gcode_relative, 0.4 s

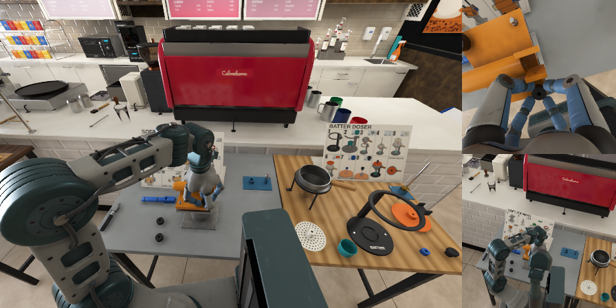R -33 -312 199, 0 0 -100, -27 96 0, 30, tips 0 -24 156, 24 0 156, 0 25 157, -24 0 157. Base. Head -98 39. Camera -71 78 723, -10 -77 -64, -99 13 0

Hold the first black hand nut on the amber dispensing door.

G91 G1 X-0.2 Y-0.4 Z0.6 A-0.1 B0.1 C9.5 S38.0
M100 (thumb) 0.0 -4.5 2.1
M100 (index) 3.0 0.0 1.0
M100 (middle) 0.0 3.1 1.0
M100 (ring) -3.1 0.0 1.0
